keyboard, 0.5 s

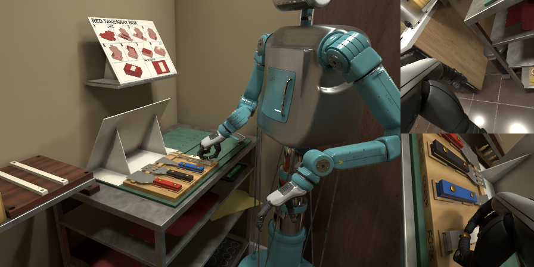R 32 518 1166, -12 96 25, -98 -7 -21, 2, tips 18 34 106, 19 57 108, 7 44 65. L 237 548 759, 0 100 0, 96 0 26, 96, tips 15 12 123, 21 -106 124, 4 -106 125. Base. Camera 1432, 0 32 95, 100 0 0

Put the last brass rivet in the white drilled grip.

R> f3 s2 x2
